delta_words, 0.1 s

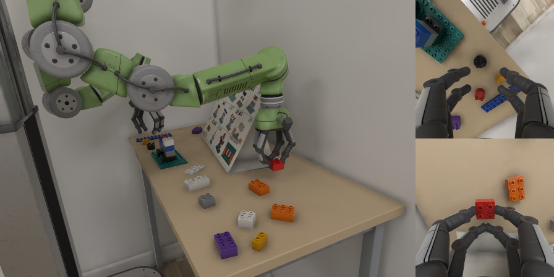R 158 302 707, 1 100 0, -96 1 -27, 24, tips 18 -19 146, 18 22 146, -18 6 146, -18 -3 146. L -259 287 1067, 0 100 0, -91 0 40, 50, tips 19 33 146, 18 -33 146, -18 -33 146, -18 33 146. Base. Camera 363, -2 31 95, 100 8 0

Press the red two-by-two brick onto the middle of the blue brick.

R left 47 up 18 near 3 ccw 2 tipleft 1 close 15t500533482i500453471m500458466r500543463 L right 0 tipaway 0 open 1t500500501i500500500m500499500r500500500 B500500500
